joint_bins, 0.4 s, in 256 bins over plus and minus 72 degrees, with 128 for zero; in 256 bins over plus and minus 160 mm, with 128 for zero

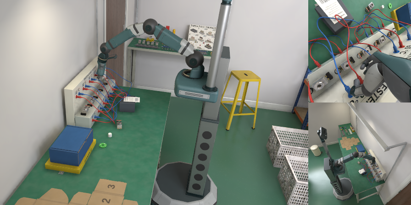R joints 4 56 72 37 -111, 722 -82 999, 39 -59 -71, -7 75 -66, 22, tips 17 21 107, 17 72 108, 6 44 74. Torso joints 769. Base. Camera -4 1718 1824, 15 -87 -47, -97 -21 8

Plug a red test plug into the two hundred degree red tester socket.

128 110 143 130 128 64 128 128 128 128 128 128 128 128 128 128 128 128 128
